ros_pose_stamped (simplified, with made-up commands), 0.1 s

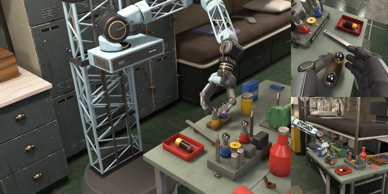R 663 59 82, 21 -65 -73, -94 -35 4, 39, tips 0 -32 176, 30 30 178, 0 30 178, -30 30 178. Camera 1500 -961 826, -70 55 -45, 65 76 -9
pose: {position: {x: 0.6627, y: 0.0590, z: 0.0817}, orientation: {x: 0.768, y: -0.526, z: 0.290, w: 0.223}}
gripper: {position: 0.0389}
thumb: {thumb_x: 0.0000, thumb_y: -0.0320, thumb_z: 0.1759}
index: {index_x: 0.0303, index_y: 0.0298, index_z: 0.1780}
middle: {middle_x: 0.0000, middle_y: 0.0302, middle_z: 0.1780}
ring: {ring_x: -0.0303, ring_y: 0.0298, ring_z: 0.1782}

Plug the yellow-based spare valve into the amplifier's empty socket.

pose: {position: {x: 0.6626, y: 0.0590, z: 0.0821}, orientation: {x: 0.768, y: -0.527, z: 0.289, w: 0.222}}
gripper: {position: 0.0378}
thumb: {thumb_x: 0.0000, thumb_y: -0.0310, thumb_z: 0.1759}
index: {index_x: 0.0303, index_y: 0.0291, index_z: 0.1782}
middle: {middle_x: 0.0000, middle_y: 0.0292, middle_z: 0.1779}
ring: {ring_x: -0.0303, ring_y: 0.0288, ring_z: 0.1783}
